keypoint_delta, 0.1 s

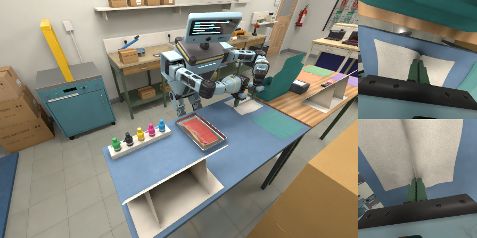R 446 710 1053, -1 100 0, 53 1 -85, 2. L 616 710 1158, 0 100 0, 54 0 -84, 2. Base. Camera 740, 0 63 78, 100 1 0

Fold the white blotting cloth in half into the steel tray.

R500479500497501503502501495 L500479500502500496498500504 B500500500
